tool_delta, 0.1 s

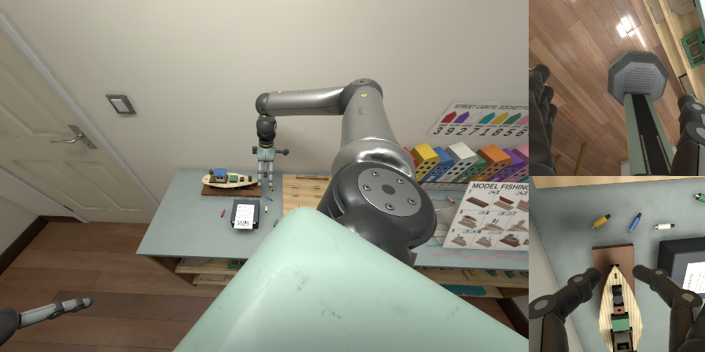R 9 601 559, 0 100 -6, -4 -6 -100, 32, tips 0 -25 145, 23 102 129, 0 24 147, -23 102 129. L -430 463 -16, 0 100 0, 63 0 78, 126, tips 0 76 145, 23 -74 147, 0 -74 147, -23 -74 147. Base. Head -51 49. Camera 766, 0 75 66, 100 0 0

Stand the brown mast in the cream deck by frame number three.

R501499501500500500501t500501500i500500500m500500500r500500500 L500501500500500500500 B455466500 E500500
